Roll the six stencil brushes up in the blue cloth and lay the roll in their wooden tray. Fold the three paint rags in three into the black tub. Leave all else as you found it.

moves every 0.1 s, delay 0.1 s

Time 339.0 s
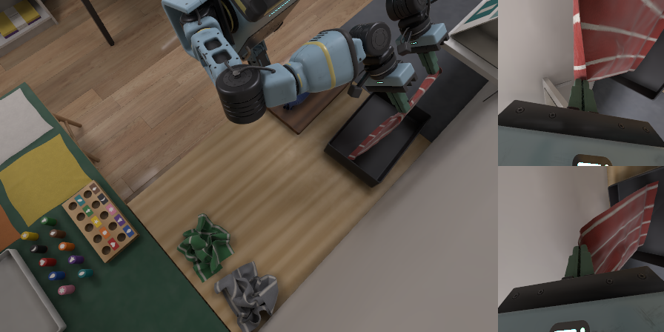C571 R600664344562566457458574552002e497633337 L632671380562565456458575551002e636647471

R500484499500500501500e500490504 L500483500500500501500e499489500
R502485497501500501500 L503484497e498492499
R505485495501500501500 L506486495500500501500
R508489493 L508489493501500501500
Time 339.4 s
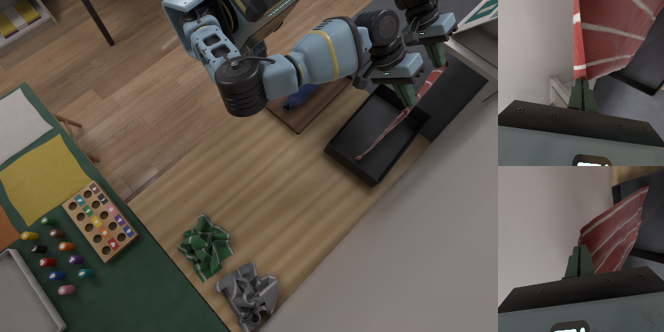C571 R600657344561566457457574552002e497629338 L632663380561566456457574551002e635643471

R509489492500500501500 L509489492
R510495490 L510494490
R512499489 L512498489
R513501489 L513500489
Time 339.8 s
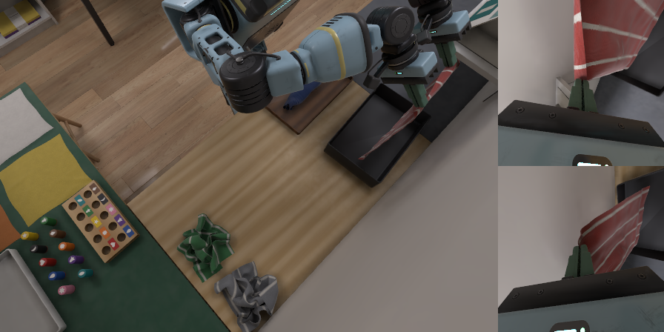C571 R604652341560568457455573552002e500628340 L636659377560567457456573552002e634641469

R513501489 L513501489
R512501489 L512500488500500500500
R511500489 L512500489
R509500491 L509500492
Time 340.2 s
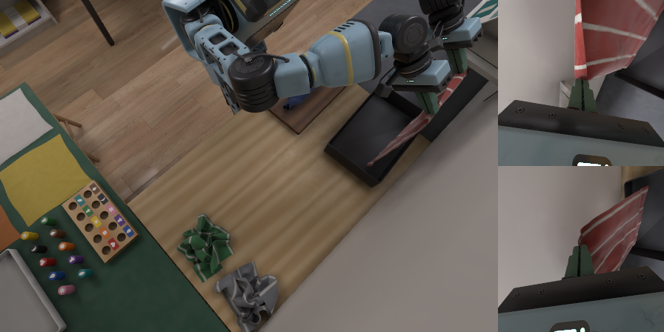C571 R610653336560568457455573552002e504630341 L642659372560567457456573552002e633642466

R507500495 L506500495
R503500498 L503500497
hold
L500500500
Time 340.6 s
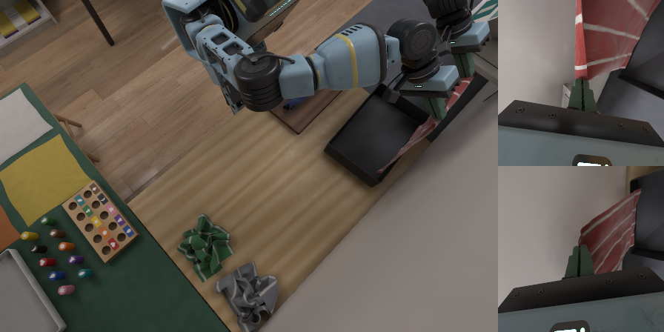C571 R613653333560568457455573552002e506631342 L645659369560567457456573552002e632643464

hold
hold
hold
hold
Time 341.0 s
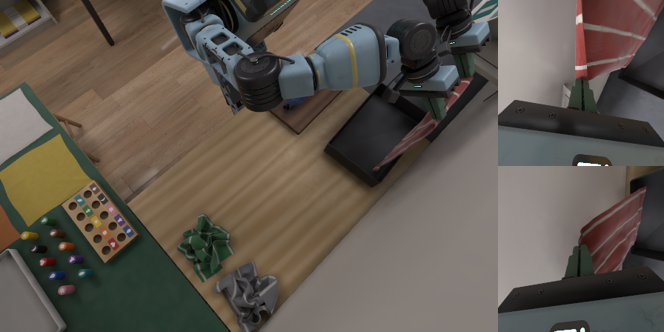C571 R613653333560567457456573552002e506631342 L645659369560567457456573552002e632643464

hold
hold
hold
hold
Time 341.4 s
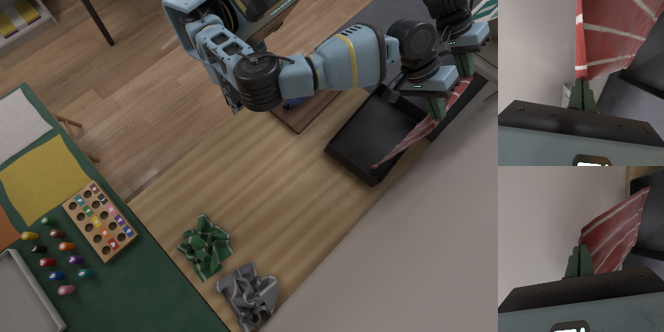C571 R613653333560567457456573552002e506631342 L645659369560567457456573552002e632643464

hold
hold
hold
hold
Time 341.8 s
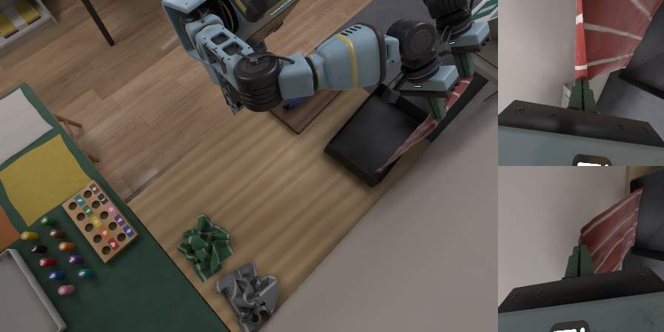C571 R613653333560567457456573552002e506631342 L645659369560567457456573552002e632643464

hold
hold
hold
hold
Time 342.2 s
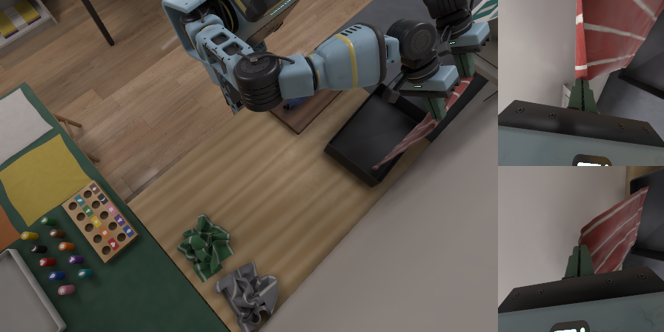C571 R613653333560567457456573552002e506631342 L645659369560567457456573552002e632643464

hold
hold
hold
hold
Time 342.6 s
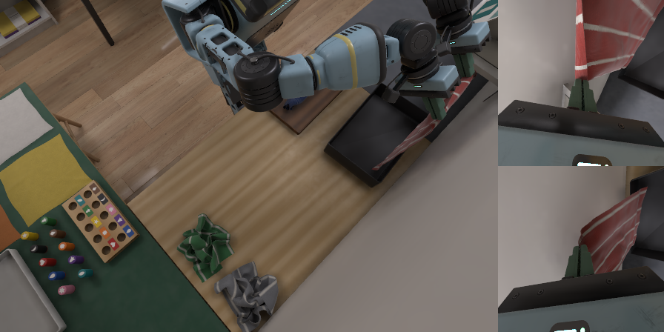C571 R613653333560567457456573552002e506631342 L645659369560567457456573552002e632643464

hold
hold
hold
hold
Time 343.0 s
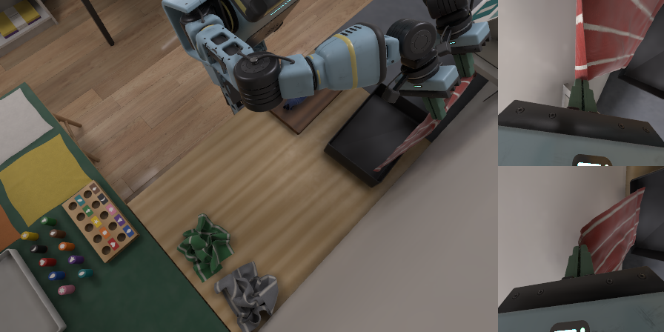C571 R613653333560567457456573552002e506631342 L645659369560567457456573552002e632643464

hold
hold
hold
hold
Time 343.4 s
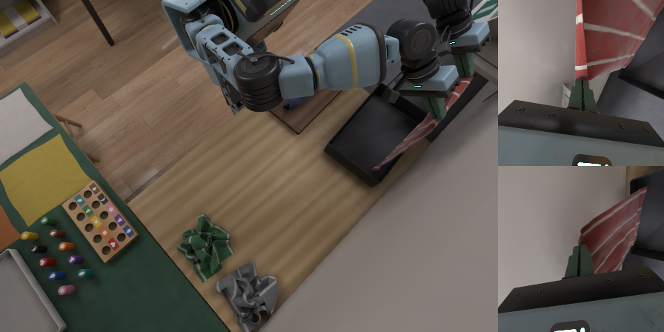C571 R613653333560567457456573552002e506631342 L645659369560567457456573552002e632643464

hold
R498500501 L498500502
R495500504 L495500504
R492499506 L493500507
R491499508 L491500509
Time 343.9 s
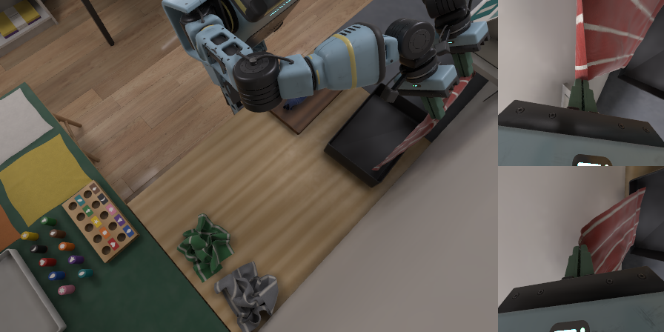C571 R612653334560568457456573552002e506631342 L644659370560567457456573552002e632643465

R491499509 L490500509
R491499509 L491500509
R490499508 L491500509e502495506
R490500508500500499500 L490500508
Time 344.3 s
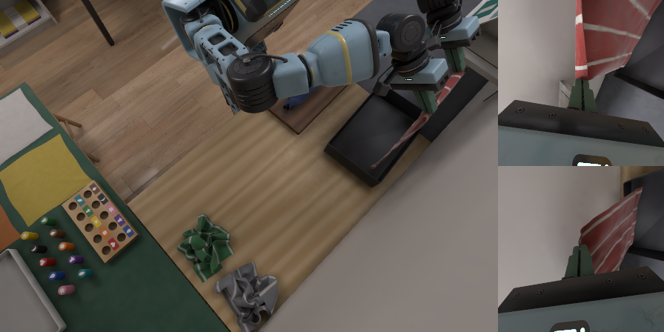C571 R608653338560567457456573552002e503630341 L640659374560567457456573552002e633643467

R490500508 L490499508500500499500
R490500508 L491500509
R491499509499500500500e494494500 L491500509
R491499509e494494500 L491500509499500500500
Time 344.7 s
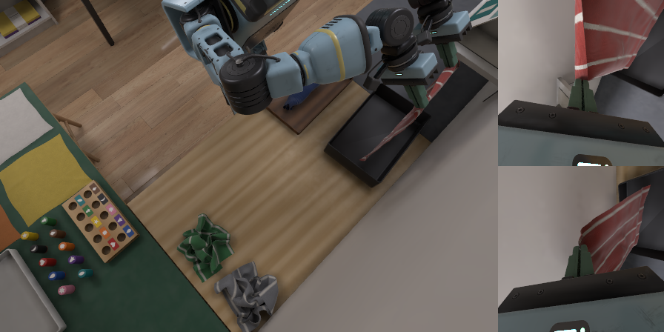C571 R603653341561567457456573552002e499629339 L636659377561566456457574552002e634641469

R490499509e493496499 L491499509
R490500508 L491500509
R491501508 L490500508
R491500508500500499500 L490500508
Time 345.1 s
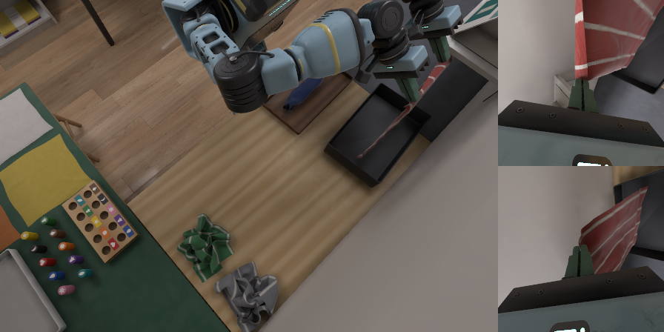C571 R600652345561567456456574551002e497627339 L632659381561566456457574551002e634641471

R490500509 L491501509
R490500509 L491501509500500499500
R491500508 L491501509
R491500508 L491501509
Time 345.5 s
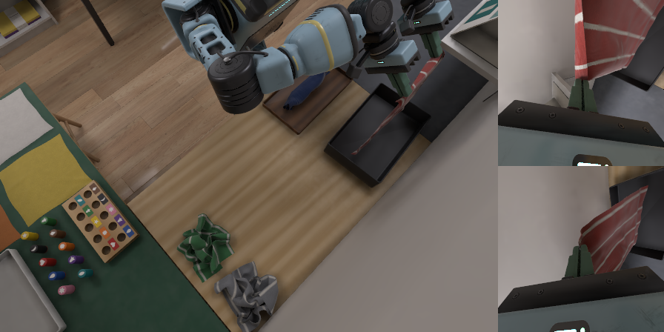C571 R595653349561566456457574551002e494626338 L627659385561565456457575551002e635641472

R490501509499500500500 L490501508
R490502509 L490502508499500500500
R492504507500501499500 L492505508
R494507506 L494508506
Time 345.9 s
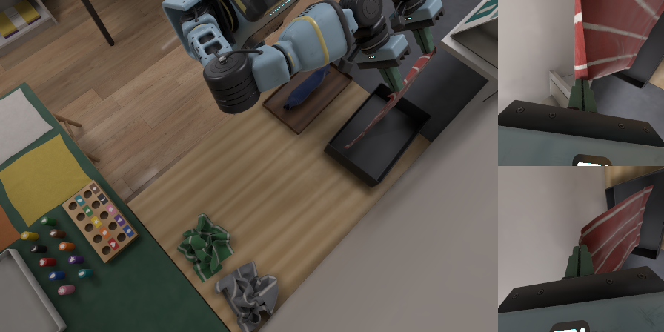C571 R591653353561566456457575551002e492626338 L623660389561565455457575551002e635641473

R496511503500500500500 L496510503
R499512500 L499512501
R503511498e501502499 L503511498
R506510496 L506510495
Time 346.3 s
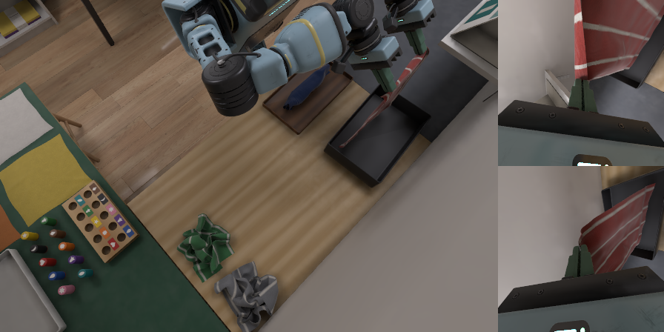C571 R589658354561565455457575551002e492627337 L621664391561565455458575550002e636643474

R507508494 L508509493
R508508492 L508508493500500499500
R508507492 L508506493
R508506492 L508506492501500499500
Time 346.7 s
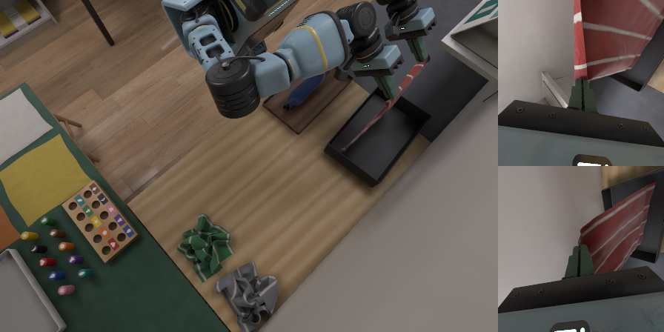C571 R592661352561565455457575551002e493629337 L624668388562565455458575550002e636645473

R509505492501500499500 L509505492
R509505492 L509505492
R509506492 L509505492e500501499
R508506493500500499500 L508505492500500499500e499500497
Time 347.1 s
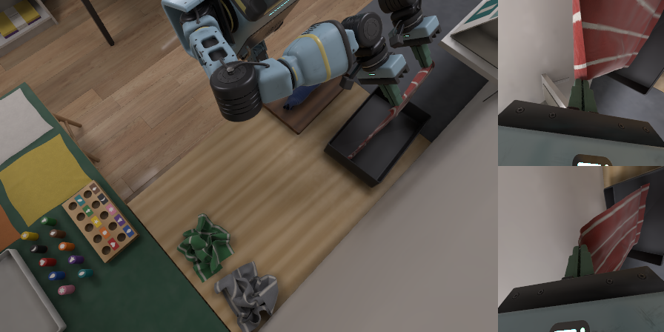C571 R596664348562565456458574552002e495631336 L628671384562565456458575551002e636647472

R508506493 L508506493e499501497
R508506493500500499500 L508507493500500499500
R508507493500500499500 L508507493
R508508493500500499500 L508508493500500499500
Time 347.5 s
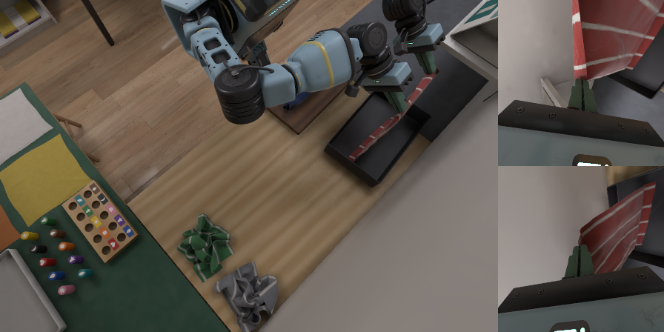C571 R599666345562565456459575552002e496634336 L631673381563564456459575551002e636647471

R507508493500500499500 L508508493
R507509493500500499500 L507509493500500499500
R507508493 L507508493
R507509494500500499500 L507508494500501499500
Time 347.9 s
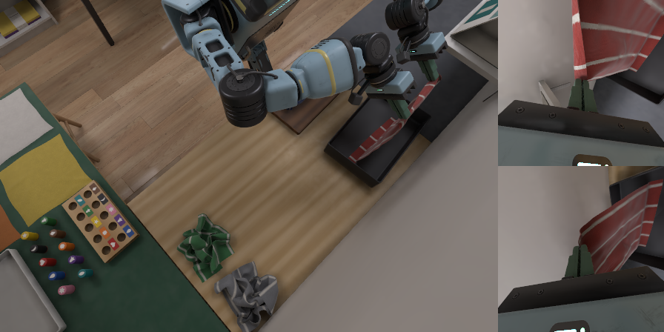C571 R603670342563564456460575552002e498637336 L635677378564563456460576551002e636650470

R507509495 L507509494
R507509494500500498500 L507510494500500499500
R506509494 L506510494500500498500
R505510495 L505509494
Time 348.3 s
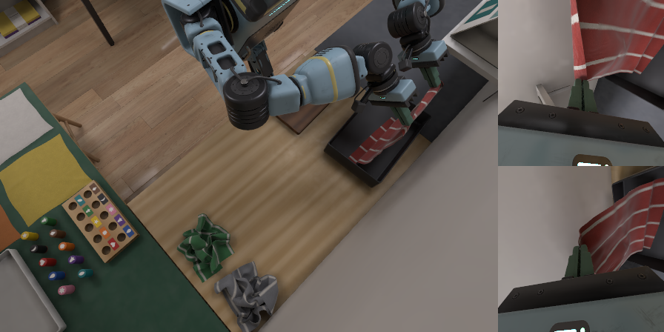C571 R606674339564563456461576552002e500640335 L638681375564563456461576552002e636652469

R505507496500500499500 L504507496
R504505497e502499501 L503505498
R501503499e501498501 L502503499
hold
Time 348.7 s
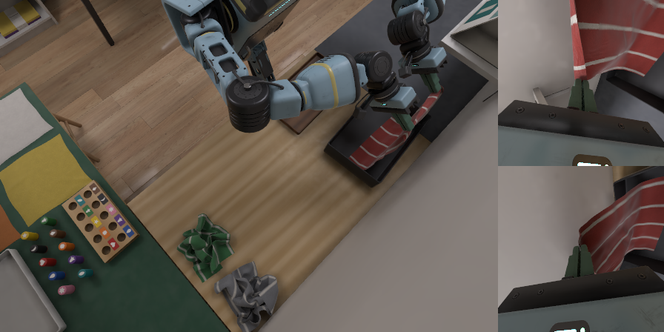C571 R608677337565562456462576552002e501642335 L640684373565562456462577552002e635654468

hold
hold
hold
hold
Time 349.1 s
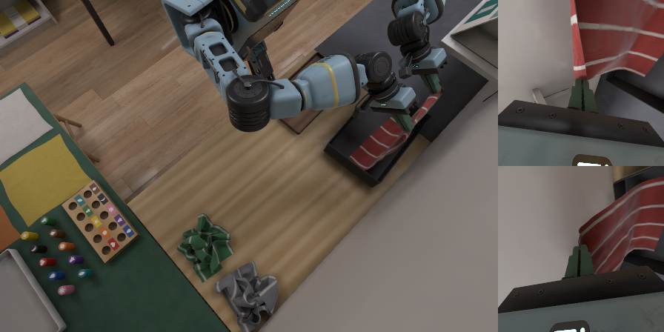C571 R608678337565562456462577552002e501641335 L640684373565562456462577552002e636654468

hold
hold
hold
hold
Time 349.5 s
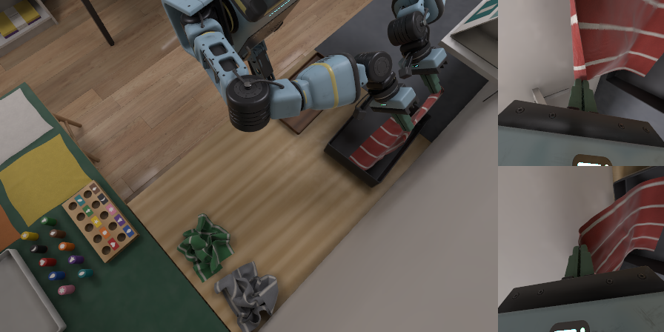C571 R608678337565562456462577552002e501641335 L640684373565562456462577552002e636654468

hold
hold
hold
hold
R499501501 L499501501
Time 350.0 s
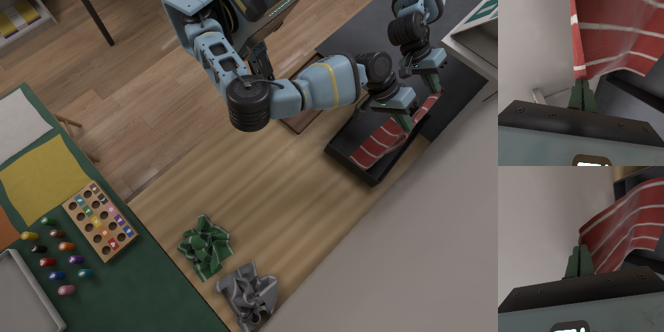C571 R608678337565562456462577552002e501641335 L640684373565562456462577552002e636654468

R498502502 L497502503
R498503502 L495504505
R497504502 L494505505
R497505503 L495507504
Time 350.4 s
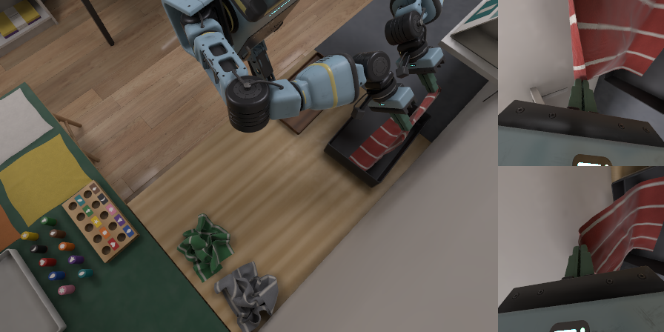C571 R607679338565562456462577552002e500642335 L639686374565562456462577552002e636655468

R498507502 L496508503
R499508501500501499500 L498509502500500499500
R500508500 L500510501500500498500
R501508499500500499500 L500510499
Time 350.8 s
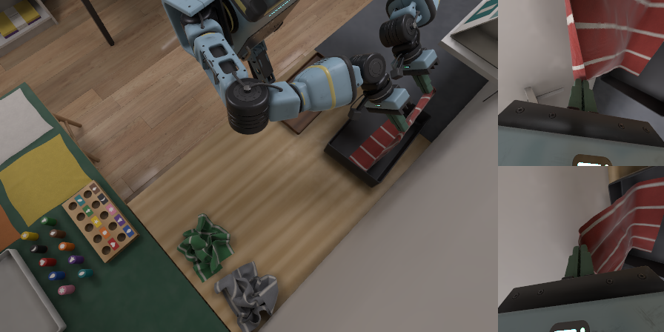C571 R607682339565561456463577552002e500643335 L638689376566561456463577552002e636656469

R501508499 L500509499500500499500
R501507499500500499500 L501507499
R501504500 L501505499
R501502500 L501503499
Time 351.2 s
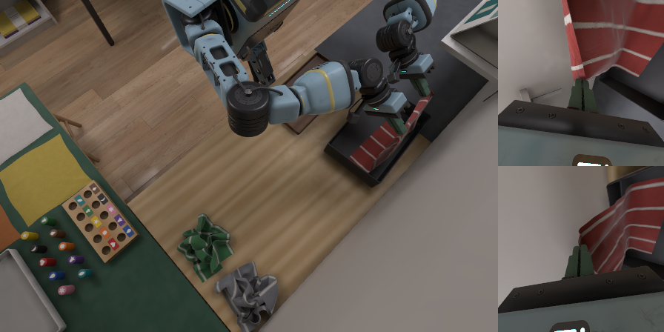C571 R607685338566561456464577552002e500646334 L638693375567560456464578552002e636658468

hold
hold
hold
hold
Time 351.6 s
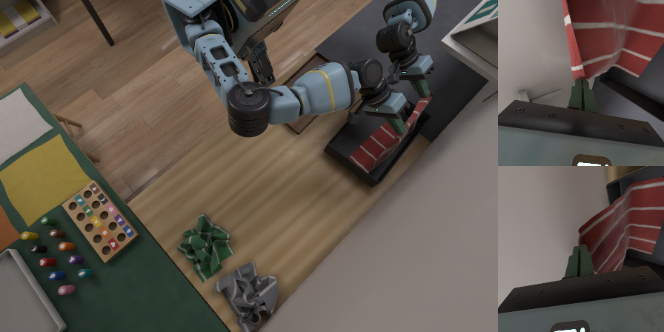C571 R607685338566561456464577552002e500646334 L638693375566560456464578552002e636659468

hold
R500499500
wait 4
R499502500 L500503500e500497500
R499505500 L500506501
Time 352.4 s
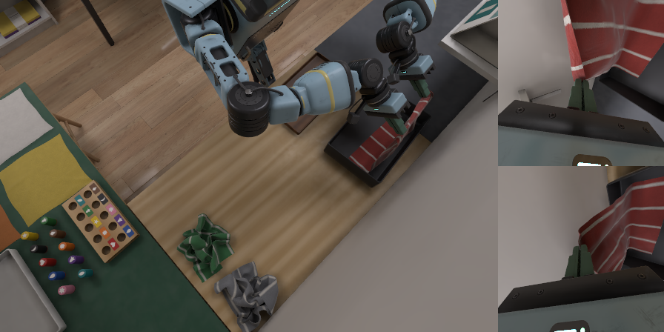C571 R607685338566561456464577552002e500646334 L638693375566560456464578552002e636659468

R499509501501500500500 L500508501501500500500
R499511502 L500510501
R498512503501500501500 L500511500501500501500
R497511503501500502500 L500511501
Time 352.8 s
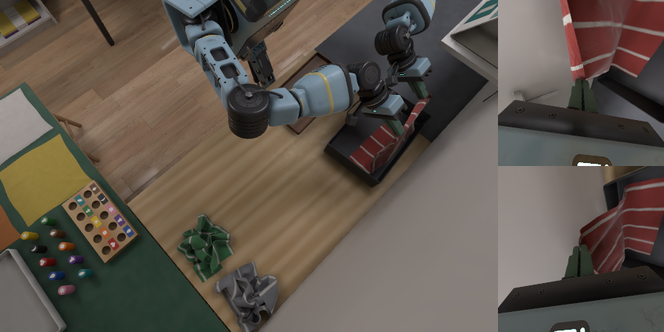C571 R607688339566561456464577553002e500648334 L638696375566561456464577552002e636659468

R496510504501499502500 L499510501501500502500
R495510505501499502500 L498510502502499503500
R494509505502500503500 L497509502502499503500
R494508505502500503500 L497509502501500502500
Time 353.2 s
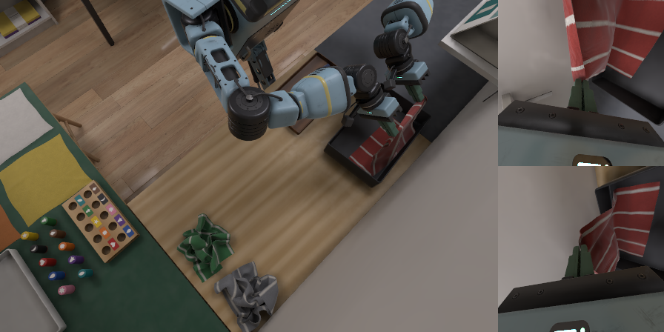C571 R605693340565564458461575554002e500650333 L638701376565564458461575554002e636662468

R493508506501499502500e499499500 L497509502501500502500
R493509506501499502500e499498500 L497509503502499503500
R493508505502500503500e500501500 L497509503502499503500
R493509505502500503500e499503499 L497510504502500503500
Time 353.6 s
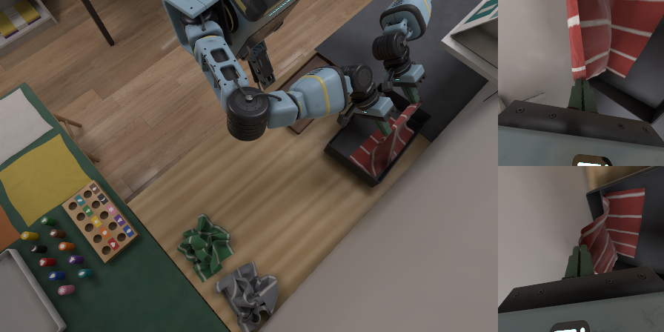C571 R602697343563567460458572555002e500649333 L636705377563567460458572555002e636663468

R494508506502499503500e500501500 L496508504502500503500
R494510506502499504500 L495509505502499503500
R494508505502499503500 L495508504502499503500
R494510505502499503500 L494510505502499503500
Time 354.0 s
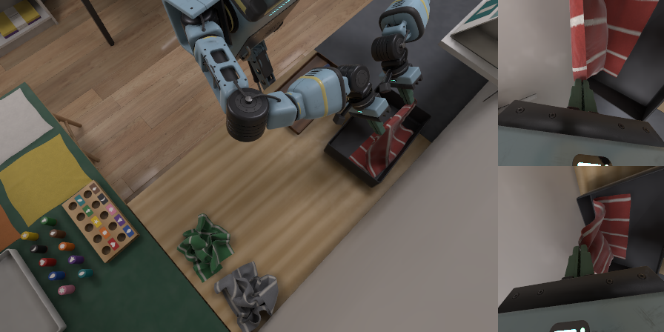C571 R600701345559571463454568557002e499650333 L635709379560571462454569557002e636665468

R495507504502500503500 L495507504501500503500
R496505504501500502500 L497505503501500502500
L499502502
hold
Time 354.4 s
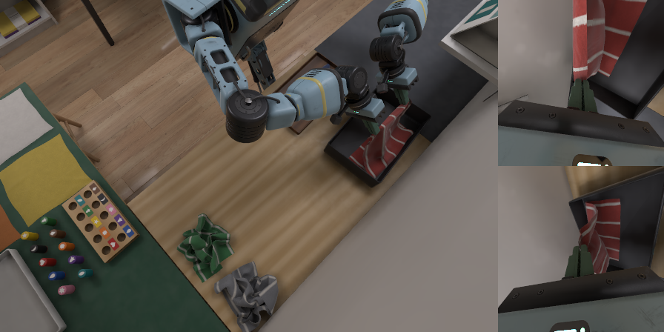C571 R597704347557574465451565558002e499651333 L633712380557574464451565558002e636666468

hold
hold
hold
hold
